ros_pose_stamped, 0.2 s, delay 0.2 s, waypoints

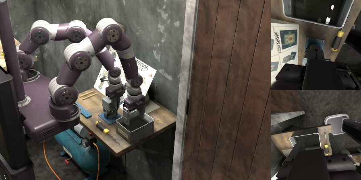R 373 -271 180, 1 0 -100, -100 -1 -1, 82. L 425 -50 109, 0 0 -100, -100 0 0, 8. Base. Camera -500 -1341 1255, 53 64 -55, 77 -63 0
right_pose: {position: {x: 0.3731, y: -0.2713, z: 0.1803}, orientation: {x: -0.709, y: 0.705, z: -0.003, w: 0.002}}
right_gripper: {position: 0.0824}
left_pose: {position: {x: 0.4249, y: -0.0501, z: 0.1088}, orientation: {x: -0.706, y: 0.708, z: -0.002, w: 0.001}}
left_gripper: {position: 0.0080}
base: {forward: 0.0000, left: 0.0000, turn_left: 0.000}

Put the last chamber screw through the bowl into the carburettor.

right_pose: {position: {x: 0.3732, y: -0.2705, z: 0.1808}, orientation: {x: -0.709, y: 0.705, z: -0.003, w: 0.002}}
left_pose: {position: {x: 0.4249, y: -0.0499, z: 0.1088}, orientation: {x: -0.706, y: 0.708, z: -0.002, w: 0.001}}
left_gripper: {position: 0.0150}
base: {forward: 0.0001, left: -0.0002, turn_left: 0.001}
